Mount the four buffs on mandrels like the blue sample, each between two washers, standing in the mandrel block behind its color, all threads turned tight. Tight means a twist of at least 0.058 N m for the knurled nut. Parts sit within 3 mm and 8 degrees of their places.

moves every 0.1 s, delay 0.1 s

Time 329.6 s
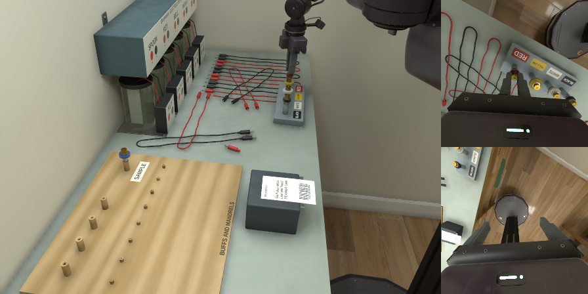C535 R617576493500600500593500536110e686469490 L556633557500600500509500400012e551535486

L501499496500556500500e503506502
L500499496500555500500e503505501
L500499496500556499500e503503501
Re498502501 L500499496500556500500e505503501
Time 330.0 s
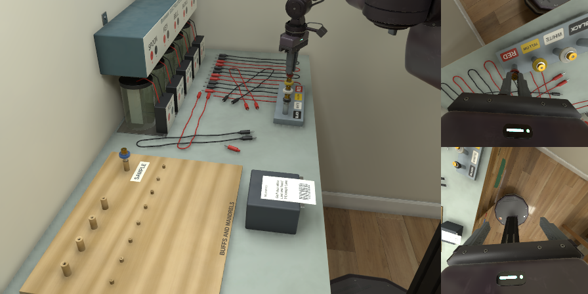C535 R617576493500600500593500536110e686469490 L556633557500600500430500428012e551536486

L500499497500556500500e505504501
L500499497500556500500e504504501
L500499497500556500500e504504501
L500499496500556500500
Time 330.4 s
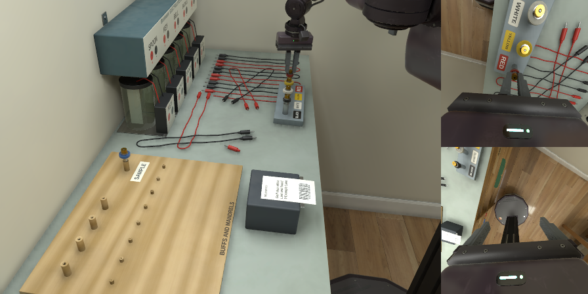C535 R617576493500600500593500536110e686469490 L556633557500600500400500507012e551536486

L500499497500556500500e504503501
L500499497499556500500
L501499497499556500500e507504501
Re498501501 L501499496500552500510e502504500
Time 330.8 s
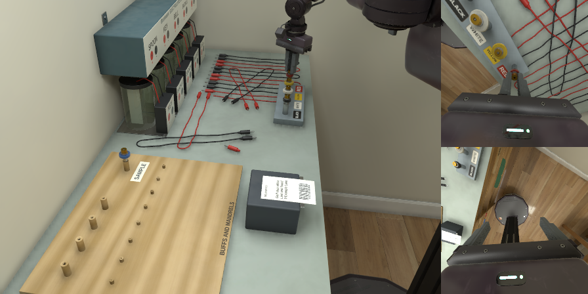C535 R617576493500600500593500536110e686469490 L556633557500600500440500580012e551535486

L500499496500532499509
L500499497500511499500
hold
hold
